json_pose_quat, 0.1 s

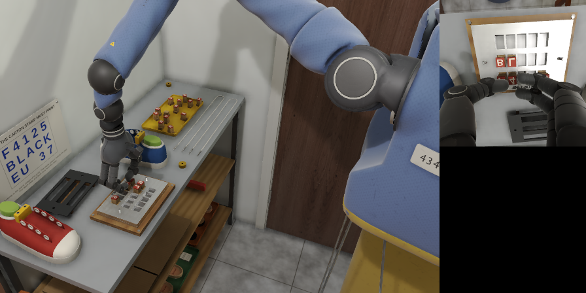R 329 -779 870, -1 4 -100, 99 16 0, 13, tips 0 -19 158, 15 17 161, -15 16 160. Base. Camera 856 -39 1670, -64 -47 -60, -61 80 2
{"arm": {"position": [0.329, -0.779, 0.870], "rotation": [0.019, -0.649, -0.761, -0.013], "gripper": 0.013, "thumb": [0.000, -0.019, 0.158], "index": [0.015, 0.017, 0.161], "middle": [-0.015, 0.016, 0.160]}, "base": [0.000, 0.000, 0.000]}

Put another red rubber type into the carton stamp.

{"arm": {"position": [0.327, -0.781, 0.886], "rotation": [0.020, -0.652, -0.758, -0.013], "gripper": 0.016, "thumb": [0.000, -0.021, 0.158], "index": [0.015, 0.018, 0.161]}}
